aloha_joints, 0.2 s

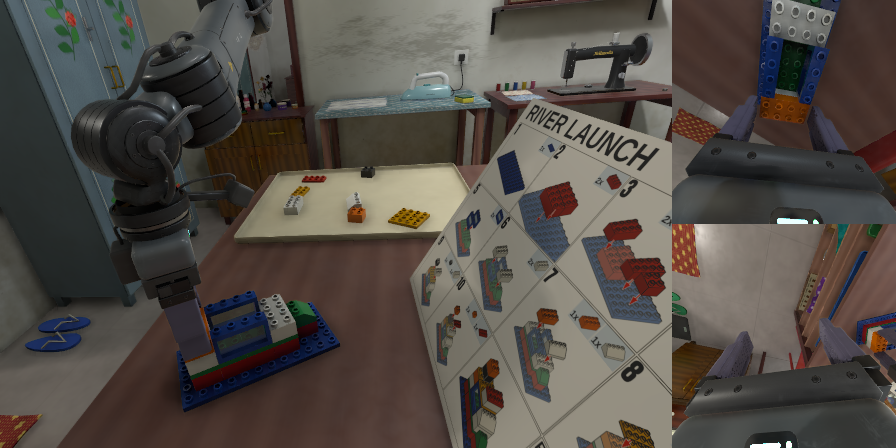R joints -22 4 -15 119 -15 -97 31, 280 -146 212, 0 0 -100, 0 100 0, 94. L joints 14 5 -26 65 -34 -72 -28, 437 108 78, 0 0 -100, 100 9 0, 71. Torso joints 662. Base. Camera 809 172 351, -85 28 -45, 35 93 -9
[0.237, 0.086, -0.447, 1.130, -0.600, -1.256, -0.484, 0.76, -0.388, 0.078, -0.269, 2.078, -0.270, -1.688, 0.546, 1.00, 0.662, 0.000, 0.000, 0.000]

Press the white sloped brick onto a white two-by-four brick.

[0.189, 0.074, -0.372, 1.233, -0.649, -1.346, -0.451, 0.76, -0.388, 0.078, -0.269, 2.078, -0.270, -1.687, 0.546, 1.00, 0.662, 0.000, 0.000, 0.000]
